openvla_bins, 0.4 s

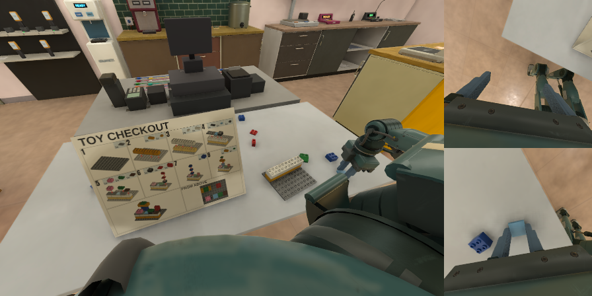R 473 94 600, 1 71 70, -10 70 -71, 31. L -462 232 131, 0 71 70, 88 -33 34, 110. Base. Head -29 45. Camera 505, 0 -71 -70

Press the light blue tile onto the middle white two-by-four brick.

115 101 101 128 122 122 0 128 128 128 128 128 128 255 128 128 128 128 128
